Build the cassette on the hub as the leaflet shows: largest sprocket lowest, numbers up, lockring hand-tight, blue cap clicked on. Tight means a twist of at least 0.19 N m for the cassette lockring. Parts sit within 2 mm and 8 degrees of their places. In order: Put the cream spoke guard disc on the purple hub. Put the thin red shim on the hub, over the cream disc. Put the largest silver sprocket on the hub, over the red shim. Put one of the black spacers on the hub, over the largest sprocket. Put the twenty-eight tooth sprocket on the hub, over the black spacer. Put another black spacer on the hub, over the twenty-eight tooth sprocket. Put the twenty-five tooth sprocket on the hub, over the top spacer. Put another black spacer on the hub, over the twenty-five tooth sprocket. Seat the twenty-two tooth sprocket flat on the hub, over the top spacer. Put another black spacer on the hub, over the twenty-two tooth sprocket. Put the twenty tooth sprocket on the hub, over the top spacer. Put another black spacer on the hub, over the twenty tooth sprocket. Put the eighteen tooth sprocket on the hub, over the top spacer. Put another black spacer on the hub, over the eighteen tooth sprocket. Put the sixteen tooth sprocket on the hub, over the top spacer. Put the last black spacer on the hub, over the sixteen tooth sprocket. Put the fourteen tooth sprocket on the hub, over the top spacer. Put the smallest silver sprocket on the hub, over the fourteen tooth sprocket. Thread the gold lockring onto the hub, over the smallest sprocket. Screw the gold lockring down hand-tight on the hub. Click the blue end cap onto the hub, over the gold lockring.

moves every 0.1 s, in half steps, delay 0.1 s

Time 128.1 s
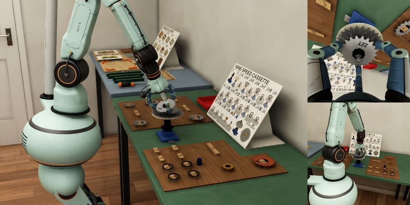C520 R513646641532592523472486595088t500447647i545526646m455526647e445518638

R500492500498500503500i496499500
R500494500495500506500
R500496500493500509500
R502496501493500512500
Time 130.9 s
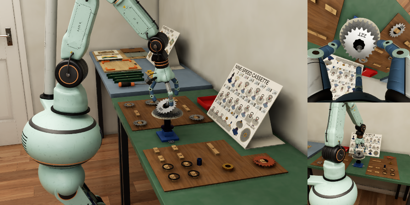C520 R516638642515598511473493596100t500442647i550529647m450529647e443517640

R502492501
hold
hold
R498502496504498498500
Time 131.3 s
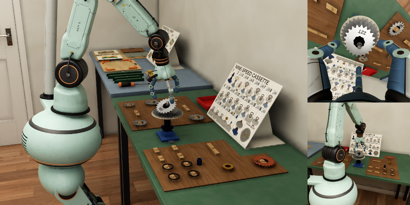C520 R516636642515598511473493596100t500442647i550529647m450529647e442517640

R497504495509498495500
R493506492515496491500
R491508488521494489500
R491508485524494486500
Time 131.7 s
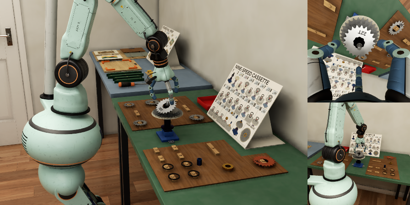C520 R515637641519596520470487595100t500442647i550529647m450529647e442517639

R491510485524494486500
R493510489520494488500
R496510492513496490500
R500512497507498495500
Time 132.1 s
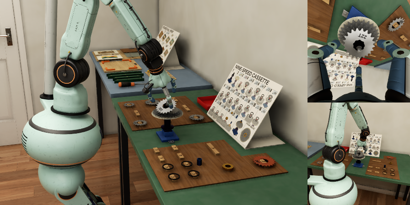C520 R514639639526590534465476591100t500442647i550529647m450529647e444517636

R502514501
R502510501499500502500
hold
hold
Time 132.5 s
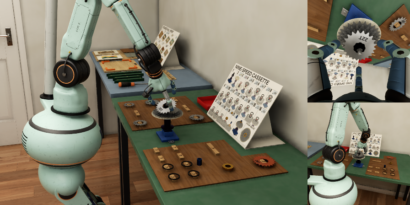C520 R514641639528589537464474590100t500442647i550529647m450529647e446518635

hold
R499500502512534514500
R499500502520570529500
R500500500524580534500
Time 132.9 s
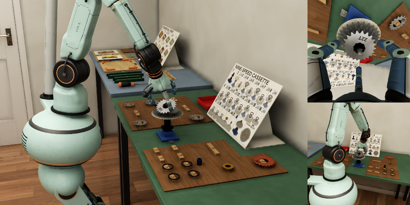C520 R514641639528589537483467593100t500442647i550529647m450529647e446518635

R500500500526582535500
R500500500526582535500
R500500500526582535500
R500500500525582533500
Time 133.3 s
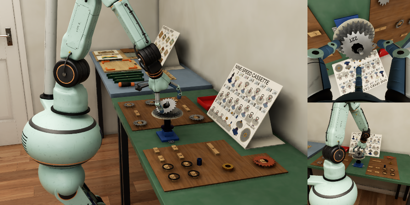C520 R514641639527589537547454575100t500442647i550529647m450530647e446518635

R500500500525582533500
R500500500526582535500
R500500500526582535500
R500500500524580534500
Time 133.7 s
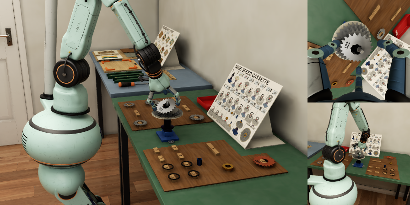C520 R514641639527589537590463522100t500442647i550529647m450530647e446518635

R500502500524574531500
R499508502515548520500
R496516502508518506500
R496512502
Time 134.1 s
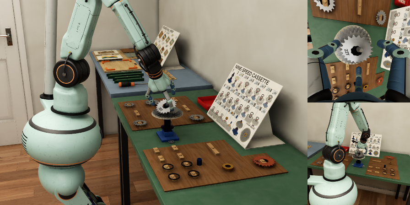C520 R514643639528589537595480477100t500442647i550529647m450530647e447519635

hold
hold
R502506501498500499500
R503514500
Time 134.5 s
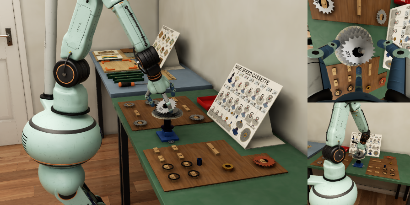C520 R513644640528588538595480476100t500442647i550529647m450530647e448519635

R503516502
R503512505
hold
hold
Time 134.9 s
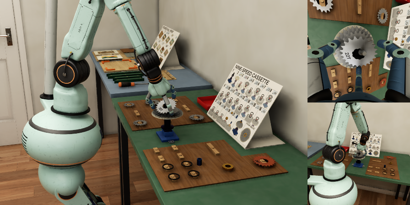C520 R514647640528588537595480476100t500442647i550529647m450530647e451520634

R500500500500500497500
hold
R500500500500500500500
hold
